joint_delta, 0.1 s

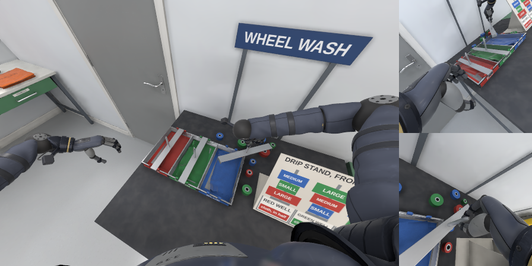R joints 89 48 -118 114 48 -95 126, 477 -311 163, -9 -15 -98, 59 -80 7, 0, tips 16 36 124, 17 57 126, 6 45 63, -10 43 56, -22 41 51. L joints 42 65 -55 75 130 -64 -69, 504 342 166, -10 -34 -93, -50 83 -25, 60, tips 15 -9 124, 21 -84 125, 4 -84 125, -13 -84 122, -27 -86 109. Torso joints 845. Base. Head -8 50. Camera 127 -11 712, 64 -9 -77, -14 -99 0

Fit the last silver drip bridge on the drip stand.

R498490497523478504488500t500512496i501488495m500500500r500500500l500500500 L500500500500500500500499t500500500i500500500m500500500r500501500l500501501 B500500500
